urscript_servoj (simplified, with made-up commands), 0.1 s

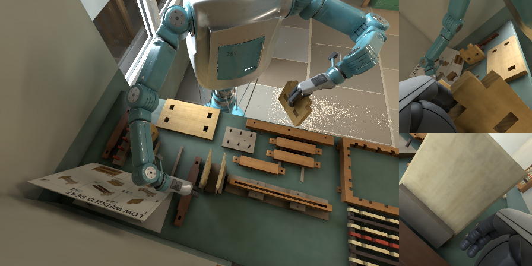R joints 59 44 -48 48 102 -66 -74, 580 -366 60, 5 8 -100, 52 85 9, 50, tips 15 15 125, 21 79 126, 4 80 125. L joints 69 56 -58 118 105 -65 -37, 400 135 233, 3 -15 -99, 1 99 -15, 15, tips 15 -31 125, 21 -61 125, 5 -61 125. Torso joints 320. Base. Camera 730 -312 860, -44 7 -90, 26 96 -5
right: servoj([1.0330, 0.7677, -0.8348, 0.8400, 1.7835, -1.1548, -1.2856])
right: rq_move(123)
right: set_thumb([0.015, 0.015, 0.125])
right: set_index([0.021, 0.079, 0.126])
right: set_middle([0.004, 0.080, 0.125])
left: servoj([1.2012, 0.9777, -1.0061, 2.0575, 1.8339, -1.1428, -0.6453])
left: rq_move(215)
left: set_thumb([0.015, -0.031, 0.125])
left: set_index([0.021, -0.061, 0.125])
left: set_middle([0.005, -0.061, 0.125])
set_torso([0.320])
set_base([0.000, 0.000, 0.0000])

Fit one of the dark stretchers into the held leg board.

right: servoj([1.0240, 0.7680, -0.8344, 0.8433, 1.7791, -1.1429, -1.2857])
right: set_thumb([0.015, 0.014, 0.125])
right: set_middle([0.004, 0.079, 0.125])
left: servoj([1.2016, 0.9780, -1.0052, 2.0575, 1.8355, -1.1434, -0.6451])
left: rq_move(254)
left: set_thumb([0.017, -0.048, 0.119])
left: set_index([0.021, -0.052, 0.122])
left: set_middle([0.005, -0.056, 0.123])
set_base([0.000, 0.000, 0.0003])
